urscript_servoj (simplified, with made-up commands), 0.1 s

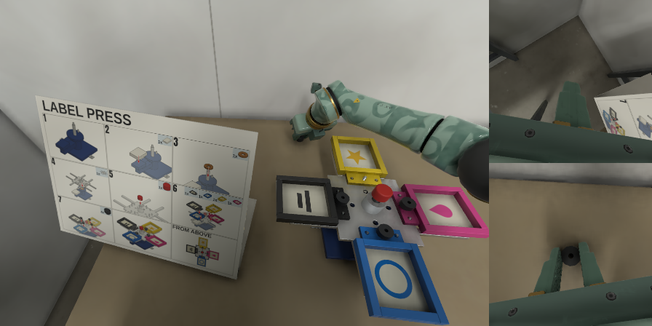R joints 86 21 -89 61 -130 64 10, 699 -136 23, 44 14 -89, 32 -95 1, 24. L joints -42 61 74 139 114 -129 -73, 302 519 188, 30 30 -90, 71 -70 1, 0. Torso joints 281. Base. Head 4 49. Camera 167 5 492, 65 4 -76, 7 -100 0
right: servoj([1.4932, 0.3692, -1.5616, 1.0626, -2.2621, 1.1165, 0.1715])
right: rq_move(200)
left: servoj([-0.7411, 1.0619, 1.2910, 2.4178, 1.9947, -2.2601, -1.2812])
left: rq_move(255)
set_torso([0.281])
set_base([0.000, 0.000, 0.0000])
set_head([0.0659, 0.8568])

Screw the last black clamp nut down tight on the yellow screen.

right: servoj([1.5375, 0.4233, -1.5692, 1.1713, -2.2745, 1.1710, 0.2038])
right: rq_move(255)
left: servoj([-0.7412, 1.0611, 1.2916, 2.4183, 1.9950, -2.2605, -1.2814])
left: rq_move(254)
